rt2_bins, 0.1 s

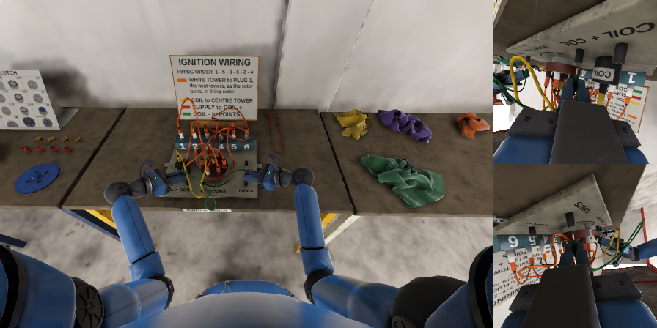R 536 -7 77, 35 81 -47, -92 40 0, 10. L 536 265 78, 61 -63 -48, 72 70 0, 11. Base. Head 0 52. Camera 105 0 710, 62 0 -79, 0 -100 0

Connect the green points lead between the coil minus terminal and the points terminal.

0 128 128 128 128 128 128 254 128 128 128 128 128 128 254 128 128 128 128 128
